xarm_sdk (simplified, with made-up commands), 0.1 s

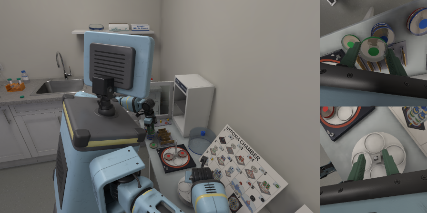R 394 -238 115, 36 45 -82, 76 -65 -2, 37. L 424 258 86, 6 -7 -100, 76 65 0, 58. Base. Camera -72 -628 850, 47 74 -49, 85 -53 2
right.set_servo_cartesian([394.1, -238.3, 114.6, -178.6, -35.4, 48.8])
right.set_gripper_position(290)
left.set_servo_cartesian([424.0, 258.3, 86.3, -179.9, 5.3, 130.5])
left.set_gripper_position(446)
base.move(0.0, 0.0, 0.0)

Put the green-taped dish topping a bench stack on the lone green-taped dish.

right.set_servo_cartesian([394.0, -238.3, 114.7, -178.6, -35.4, 48.8])
left.set_servo_cartesian([410.4, 212.6, 77.3, -179.7, 5.3, 130.5])
left.set_gripper_position(408)
